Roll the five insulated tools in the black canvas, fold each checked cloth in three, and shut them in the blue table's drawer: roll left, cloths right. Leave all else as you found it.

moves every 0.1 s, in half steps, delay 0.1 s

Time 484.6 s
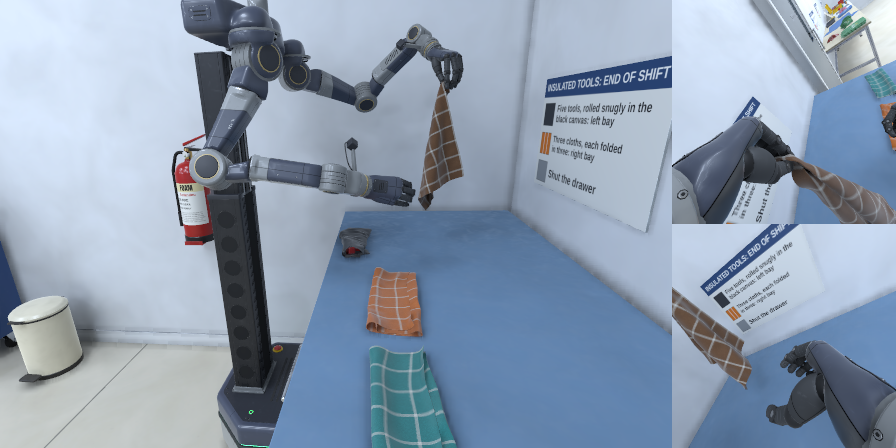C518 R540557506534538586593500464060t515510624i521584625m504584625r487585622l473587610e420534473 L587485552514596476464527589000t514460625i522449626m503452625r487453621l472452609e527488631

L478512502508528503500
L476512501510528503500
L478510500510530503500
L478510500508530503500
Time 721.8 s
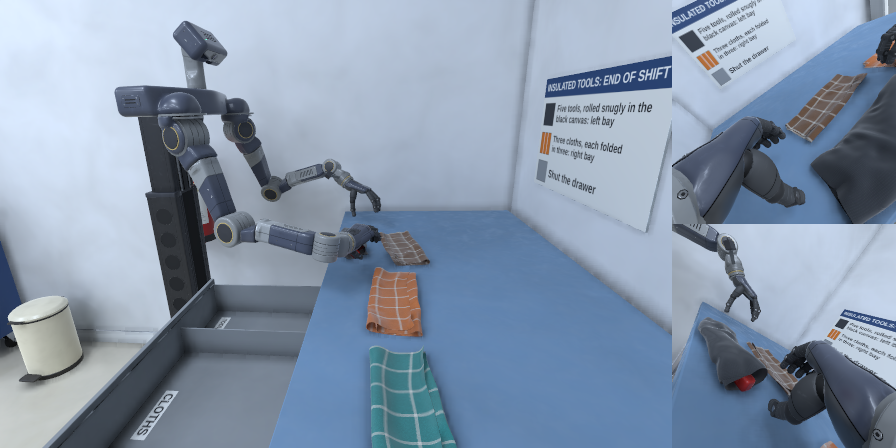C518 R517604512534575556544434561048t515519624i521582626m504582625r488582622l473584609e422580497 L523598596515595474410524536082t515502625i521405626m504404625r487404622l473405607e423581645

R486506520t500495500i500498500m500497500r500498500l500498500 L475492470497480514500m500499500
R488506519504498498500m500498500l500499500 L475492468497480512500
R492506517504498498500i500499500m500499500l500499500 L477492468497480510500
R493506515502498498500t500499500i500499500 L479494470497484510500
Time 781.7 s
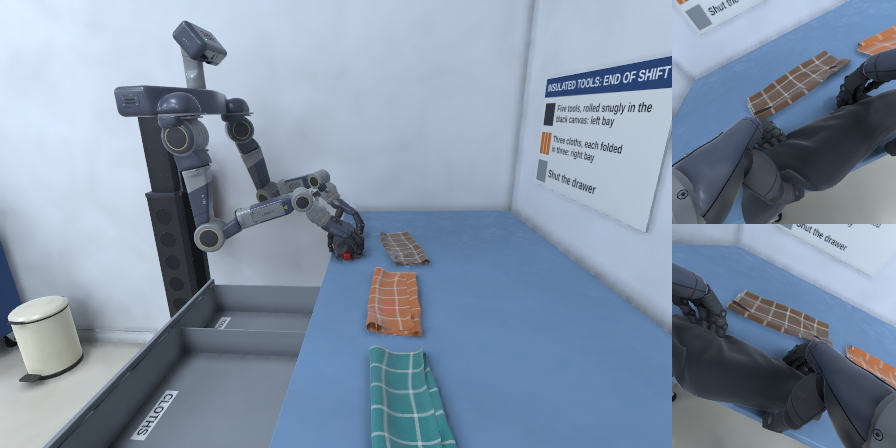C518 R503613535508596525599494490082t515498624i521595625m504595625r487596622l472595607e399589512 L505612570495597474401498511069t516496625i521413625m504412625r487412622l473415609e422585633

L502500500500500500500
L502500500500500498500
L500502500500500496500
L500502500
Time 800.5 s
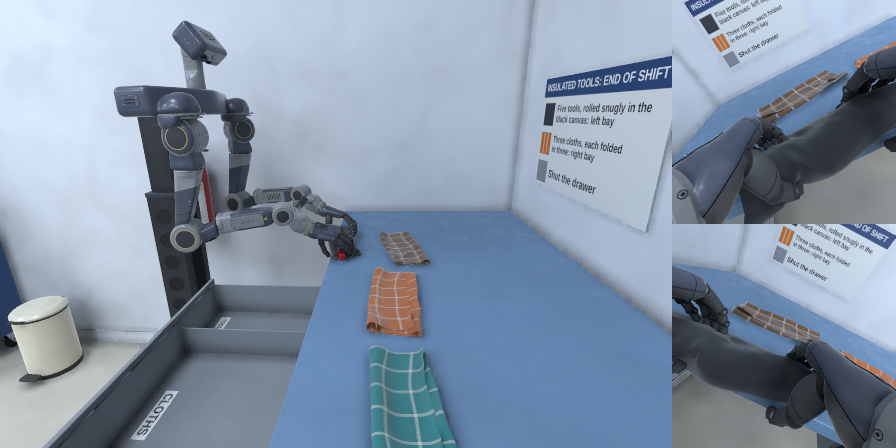C518 R497616536531592523595471490063t515508624i521586625m504586625r487586622l472588609e380589514 L501615571525593471405529510066t516493624i521411625m504412625r487412621l473415609e392589618

Lt499498500
hold
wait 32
Rt500501500i500499500m500499500 L498500500500500500500
R498498500500500498500t500502500m500500501r500497500l500497500 Lt499500500i500501500r500502500l500497500
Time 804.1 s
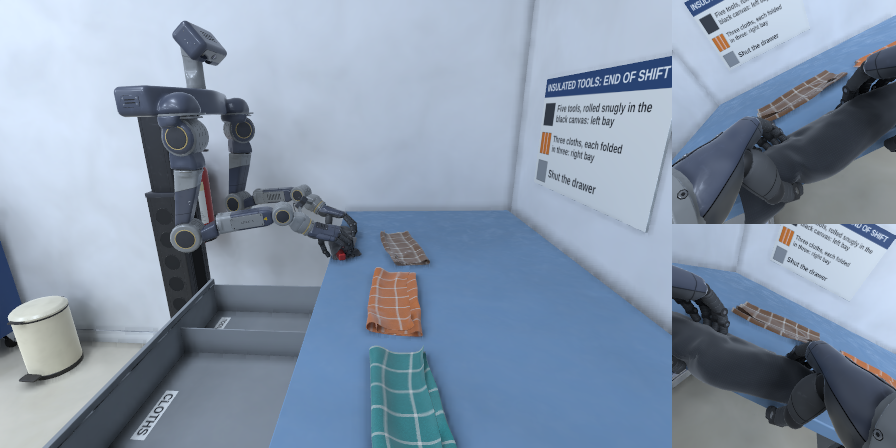C518 R497616536531592523595471490063t515508624i521586625m504586625r487586622l472588609e380589514 L501615571525593472405529510066t516493624i521411625m504412625r487412621l473415609e392589618

Rt500506500i500497500m500499500r500494500l500494500 Lt499495500i500503500r500505500l499500500
R496500500500500498500t500501500i501500500r500497500l500498500 L496502500t499490500i500506501m500503500l500501500
R496500500500500496500t500505500i500497500m500498499r500496500l500497500 L496500500500500498500t500486499i500508500m500504499
R496498500t500501500m500497500r500501500l500501500 L496500500t500486499r500502500l500501500
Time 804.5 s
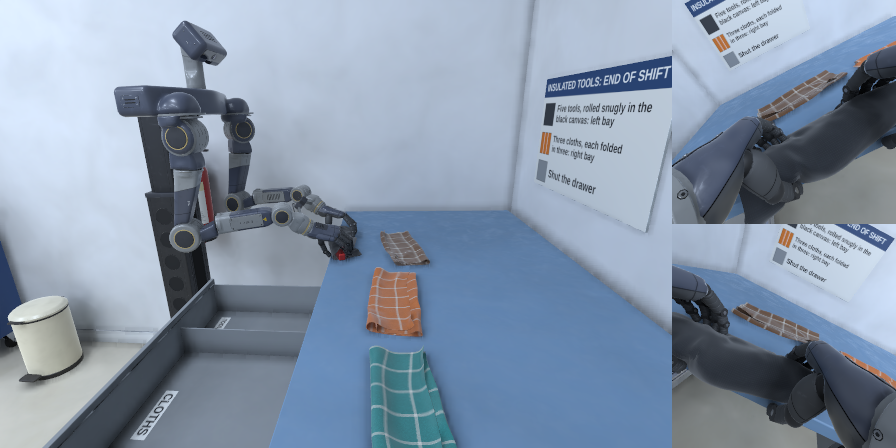C518 R497616536532592523595469490058t515511624i521584625m504585625r487582622l472584609e379589514 L501615571525592472405529510065t516492624i521412626m504413625r487413621l473415609e391589617

R496498500500500498500t500504500m500499500r500497500l500498500 L496500500500500498500
R496500500500500496500t500500501i500498500m500497500r500500499l500500501 L496500500t499487499i500509500m500505500l500502500
R494500501t500504500i500498500m500499500r500496500l500496500 L496500500
R494498503500500496500t500509499i500495500m500498500 L494500501500500498500t499488499i500509500m500505500l500503500
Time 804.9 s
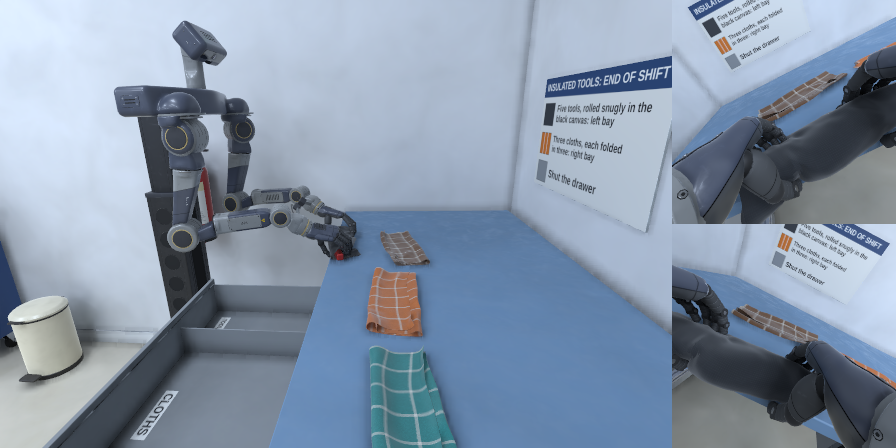C518 R496616536534591522594467490053t515514625i521581625m504582625r487580621l473583610e378589514 L500615571527592472405531510061t517488624i521412625m504413625r487412621l473416609e390589616

R496498502t501515498i500492500m500496500r500497500l500497500 Li500509500
R496498500500500496500t501514498i500492499r500497500l500498500 L496500500
R496498500i500493499m500496499r500496500l500497500 L496500500498500498500t500488499i500509500m500506499
R498498500500500496500t501509499m500497500r500496500l500496500 L496500500
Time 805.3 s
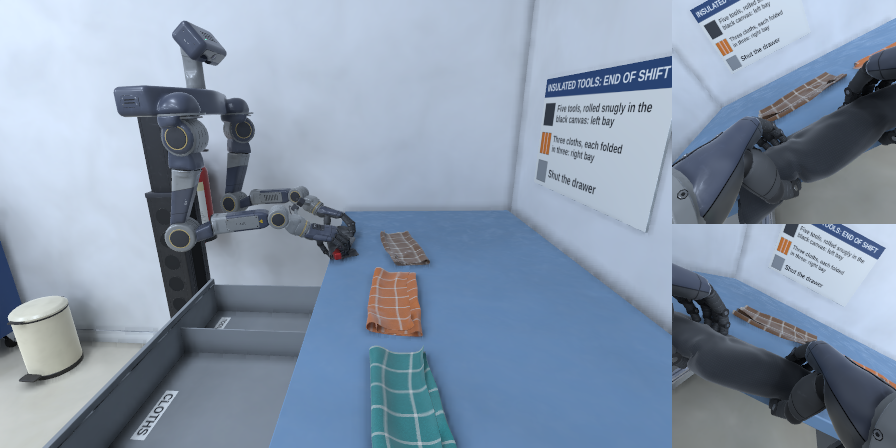C518 R495616536536590522593465491042t515520624i521577625m504578625r487576622l473578609e376588514 L500615571528592472406532510058t516487624i521414625m504414626r487412621l473418609e388589615

R498498500500500496500t500507499i500496500r500496500 L496500500500500498500l500501500
R496498500500500496500t500506499l500497500 L494502501
R496498500500500496500r500497500 L494502501500500498500i499509500
R496498500499500494500t501507499m500499500 L494500501500500496500
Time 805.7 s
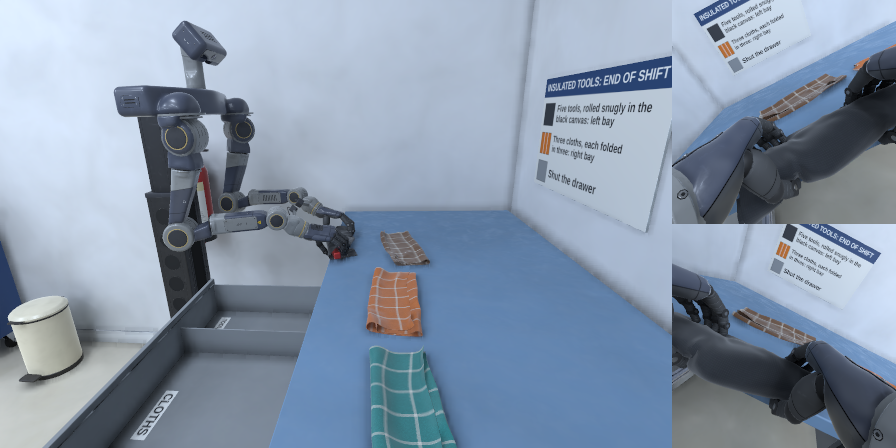C518 R495616536539589522592462491040t515520624i521575625m504576625r488573622l473574609e374588514 L499615571530591471406534509057t516486624i521414625m504414625r487412621l473418609e386588614

R494500501499500494500t501509499i500496500m500498500 L494500501l500501500
R494500501502500496500l500499500 L494500503500500498500m501506499
R494500501502500496500r500499500l500498500 L494500501500500496500
R494498501499500494500t501509499i500494499m500498500r500498500 L494502501
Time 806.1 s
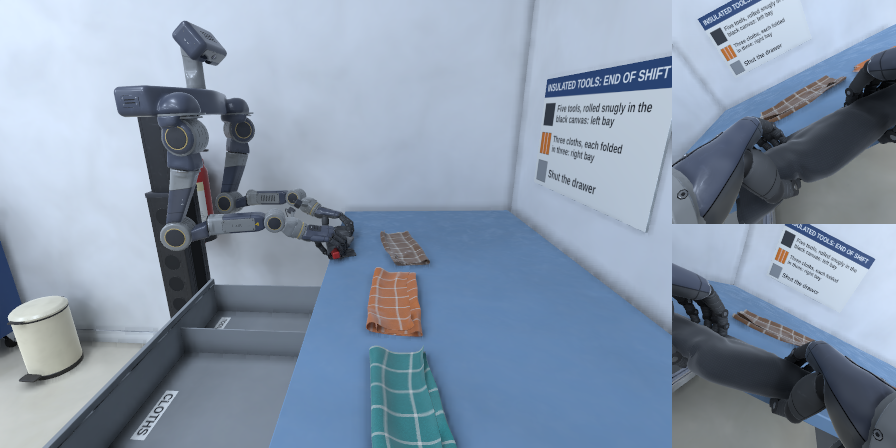C518 R494616536542588522591459491038t515522624i521575626m504574625r488571622l473573609e372588515 L498615571533590471407537509056t516485624i521415626m504414625r487412621l473419609e384588612

R494498501t501510498l500498500 L494502501500500498500
R496498500500502496500t501512498i500493499m500498500r500498500
R496498500t501513498i500492499m500498500l500498500
R496500500500500498500t501507499i500495500r500498500 L496502500500500500500
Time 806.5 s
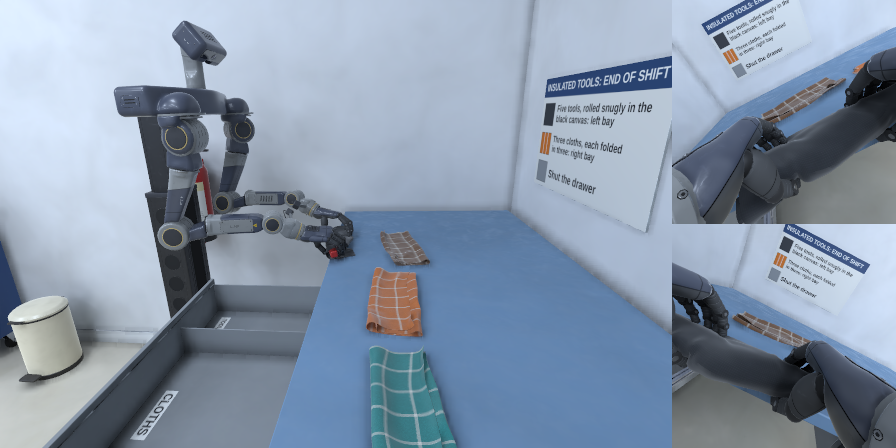C518 R493616536545587521589456491032t515525624i521572625m504572625r488569622l473572609e370587515 L498615571534589471408539509055t516485624i521416626m504414625r487412621l473419609e382587611

Rt500504500i500497500r500498500l499497500
Rt500502500r500498500 Lt500492500i500506500m500508500l500502500
Rr500498500l500498500 Lt500494500l500503500
Rr500498500l500498500 Lt500496500m499507500l499504500
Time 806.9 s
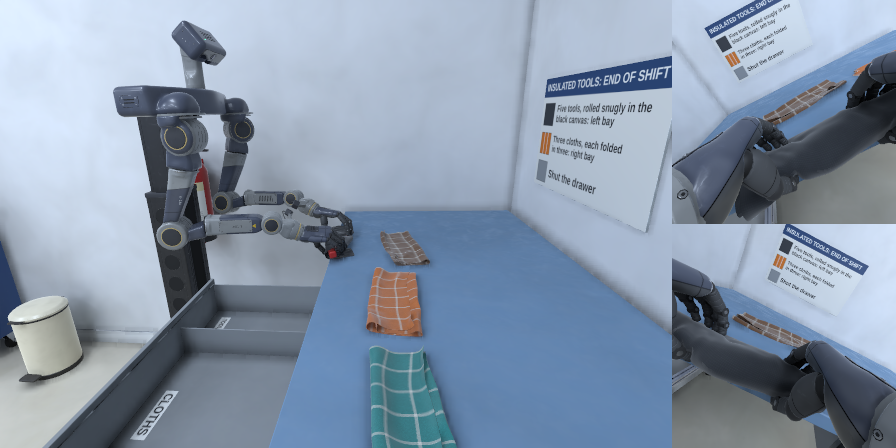C518 R493616536546586521589455491032t515525624i521572626m504571625r488568622l472569609e370587515 L498614571536588471409540509047t516479624i521419626m505415625r487414621l473420609e381587611

Rt500502500 Li500504499
Lm499507500l500503501
R500500502t500502500i500498500 Lt500496500i500504500m500507500r500502500
Lt500494499i500504500l500501500
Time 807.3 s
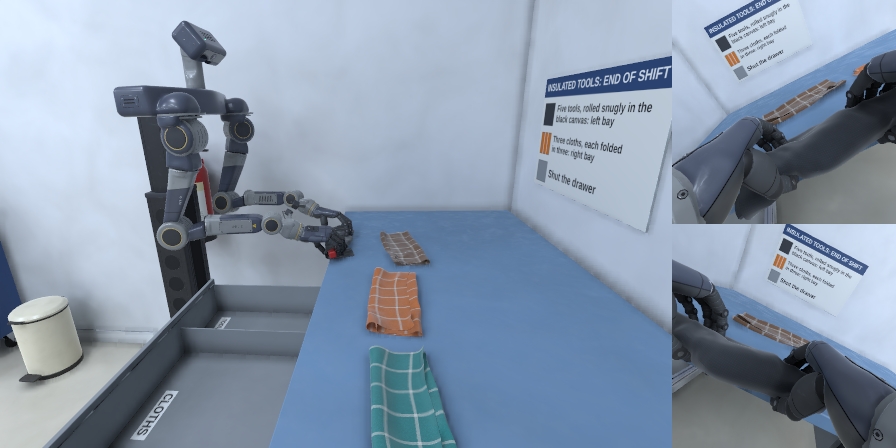C518 R493616536546586521589455491032t515524625i521571626m504571625r488567622l472568609e370587515 L498615571536589471409540509044t516478624i521423625m504417625r487415621l472424609e381587611

Lt500493499i500505500m500508500l500501500
Rr500498500 Lt500491498i500505499r500502500
Li500506499m500509499l500501500
Lt500492499
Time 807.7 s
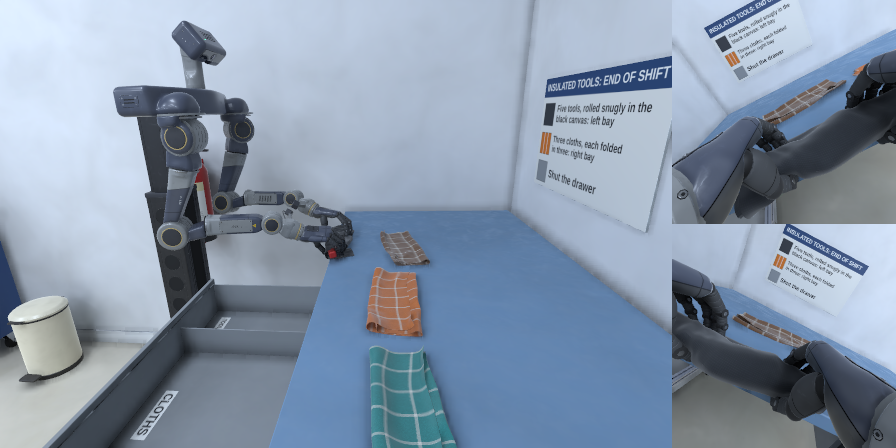C518 R493616536546586521589455491032t514524625i521571626m504571625r488567622l472568609e370587515 L498614571536589471409540509042t516477624i521424625m504418626r487416621l473425609e381587611

Lt500493499i500504500l500501500
Lm500508499
Lt500494499
hold
Rt501501499r500500499l500501500
Rr500502499l500503500 L500508500t500492499i499505499m500509499r500502500
Rt501500500i500499500r500504500l500505500 Lt500488498i499507499
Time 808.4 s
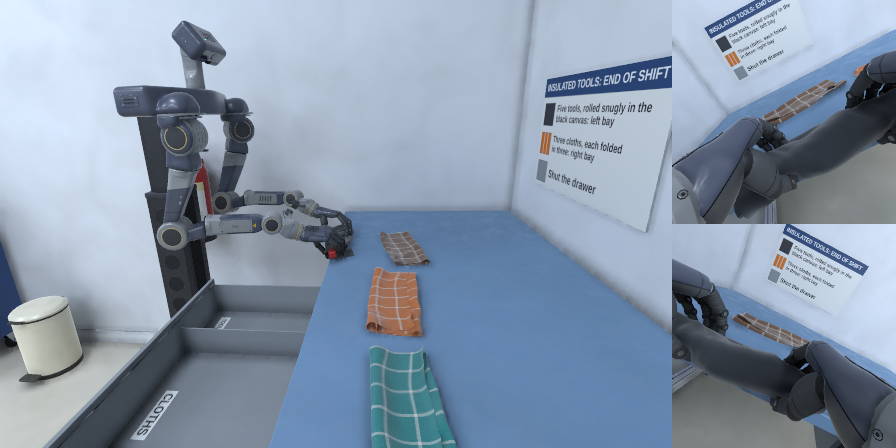C518 R493616536546586521589455491033t515523625i521571626m504571625r488567622l472568609e370587515 L498614571536589471409540509042t516478624i521424625m504418626r487416621l473425609e381587611

R500498500i500498499r500501500l500502500 L498506502m500510499
Rt500505499i500496499r500496500l500497500 L498504502r500502500l500501500e501500494
R500496500t500507499m500499500l500495500 L500504500
R500494500t500508499i499496500 L500502500t500488497i500506499r500502500l500502500
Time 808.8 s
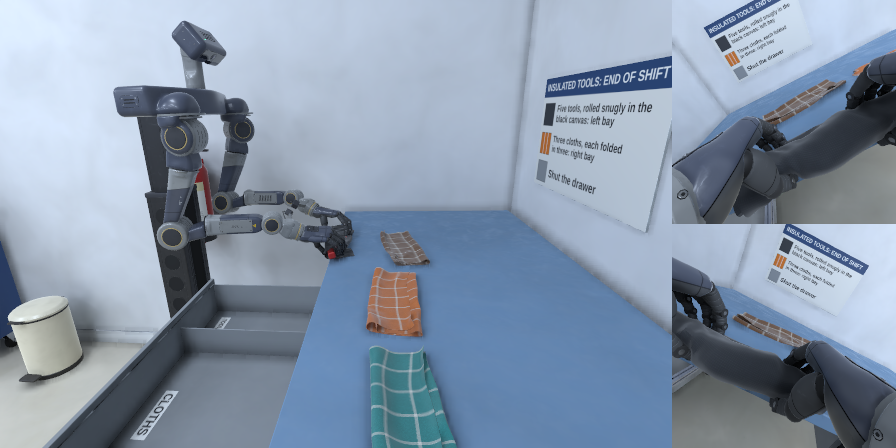C518 R493616536546586521589455491033t515523625i521570625m504571625r488568622l473570609e370587515 L498614571536589471409540509040t516477624i521426625m504418626r487417621l473425609e381587610

R500494500m500499500 L500500502m500510498
R500492500t501507499m500499500 L500498502i500506499r500502500
R500490500i500494499m500498500r500499500l500499500 L498494500
R498490500t501509499r500498500 L498492500
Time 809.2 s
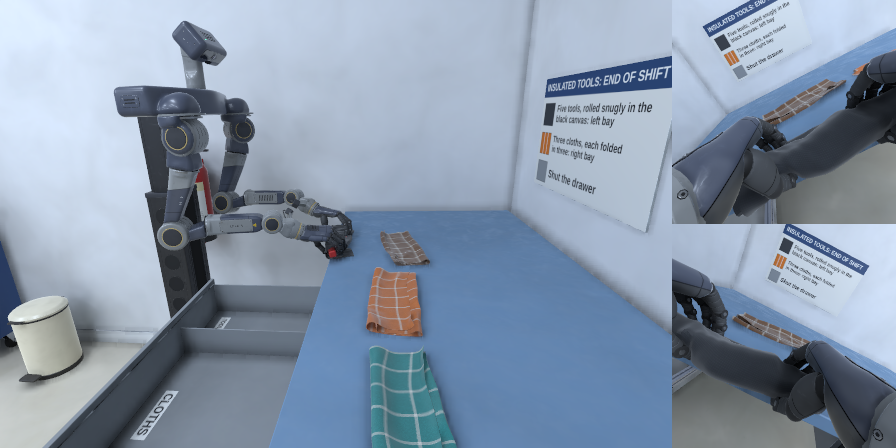C518 R493615536546586521589455491031t514524624i521570626m504570625r488565622l473567609e370587515 L498614571535589471408539510037t516475623i521426625m504419626r487418621l473426609e381587610

R498488500t501511498i500493499 L500490502r500502500
R498488500t502513497i500492498m500498499l500499500 L500486502r500502500
R498486500t502515497i500490498r500499500 L498486500m500509498r500502500
R498486500t502512497i499492498 L498486500t500490498i500506499r500502500l500502500
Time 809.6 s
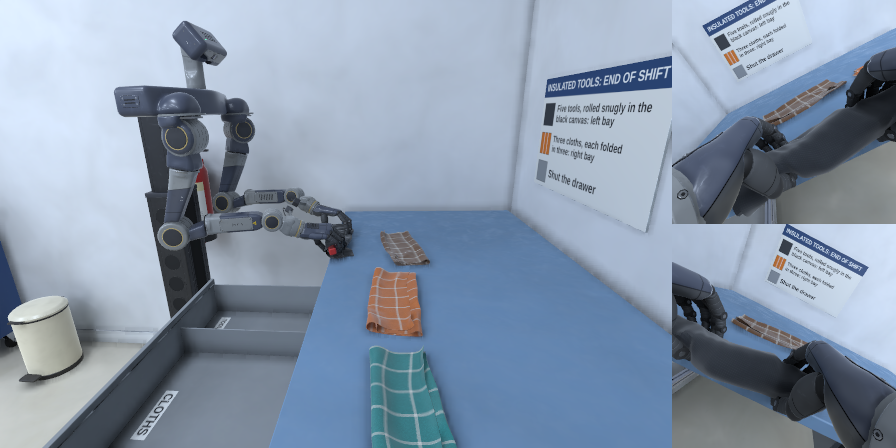C518 R494613536546586521589455491029t514525624i521570626m504568625r488564622l473566609e370587515 L498613571534589471408538509035t516474623i521427625m504421626r487420621l473426609e382587610

R498486500t502513497i499491498m500499500 L498488500
R500486500t502515497i499490498 L498486502t500492499r500502500l500503500
R502486500t502516496i500489498m500498500 L500486502t500490498i500507499m500503500
R504484500 L502484500t500489498i500508499r500502500l500503500
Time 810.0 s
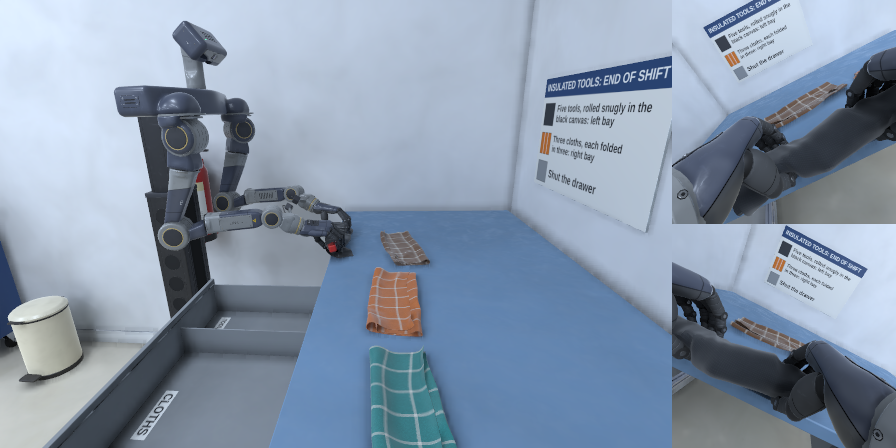C518 R494610536546586521589455491027t515526624i521569626m504567624r488563622l473566609e370587515 L498610571534589471408538509031t516473623i521427625m504428624r487422621l472426609e382587611

R504484500l500499500 L504486500t500493499m500503500l500503500
R506486499 L506486499t501492498i500506499m500503499r500502500l500503500
R508486499 L508488499t501490498i500507499m500504500l500503500
R512488499 L512488499r500502500
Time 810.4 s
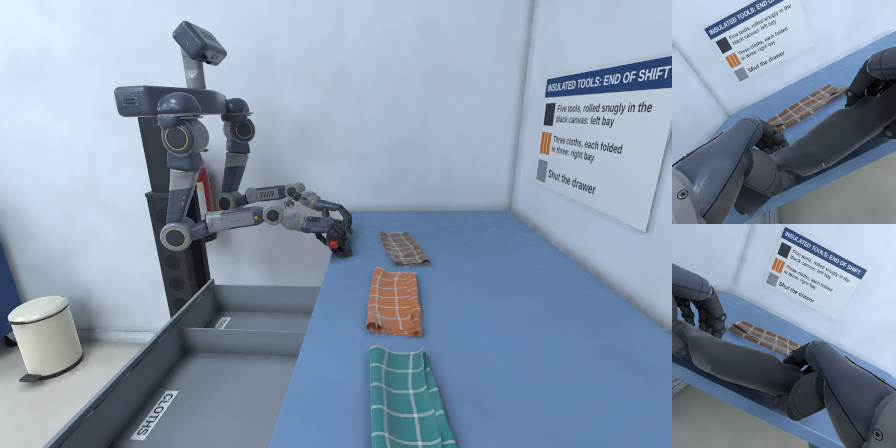C518 R495607536546586521589455491024t515528623i522569626m504565624r488563622l473566609e372588515 L499607571534589471408538509025t515470623i521430625m504430625r487424621l472430609e385588612

R514490499 L514488499t501490497i500505499m500505499l500502500
R520490498l500499500 L518490498t501493498i500504499m500505499l500503500
R522492498 L520492498t500496500i500503500m500503500r500501500
R522492498 L520494500t500499500i500501500m500501500l500502500
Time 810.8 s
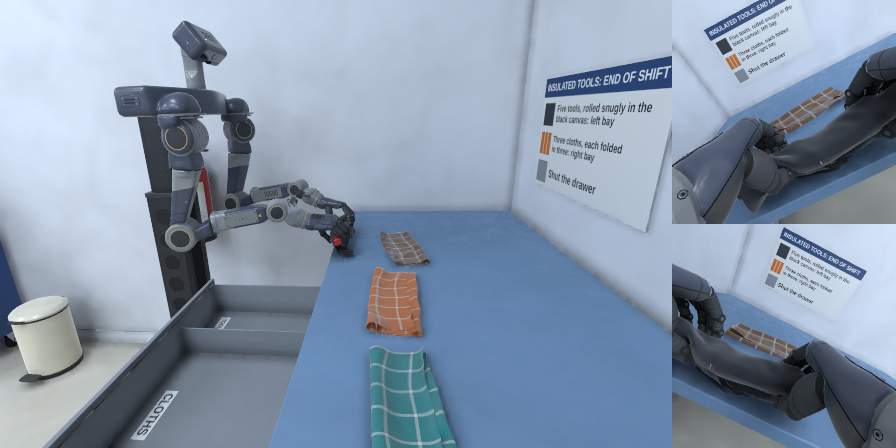C518 R499605536546586521589455491023t515529623i522569626m504565624r488563622l473565609e377589514 L503605571534589471408538509017t515465622i521434624m504433624r487426621l472433609e391589617

R520492498 L518494500t500500501l500502500
R514494499 L512494499t500501500l500502500
R508496497 L506496497t500501500i500501500
R504496498 L502498498t500501500
